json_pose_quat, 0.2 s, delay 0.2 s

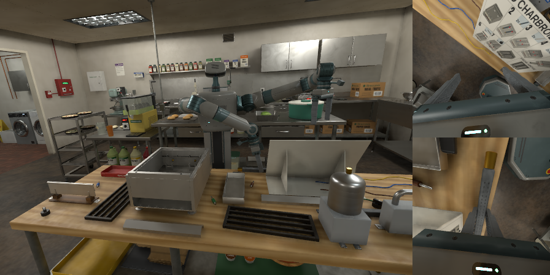R 511 238 20, 5 24 -97, -98 19 0, 25. L 546 548 312, 0 0 -100, 57 -82 0, 128. Base. Camera 1632 -57 553, -96 -2 -27, -1 100 -6
{"right": {"position": [0.511, 0.238, 0.020], "rotation": [0.095, -0.631, 0.766, 0.078], "gripper": 0.025}, "left": {"position": [0.546, 0.548, 0.312], "rotation": [0.002, -0.955, -0.297, 0.000], "gripper": 0.128}, "base": [0.000, 0.000, 0.000]}

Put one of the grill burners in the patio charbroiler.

{"right": {"position": [0.512, 0.239, 0.053], "rotation": [0.098, -0.631, 0.765, 0.077], "gripper": 0.015}, "left": {"position": [0.546, 0.549, 0.312]}}
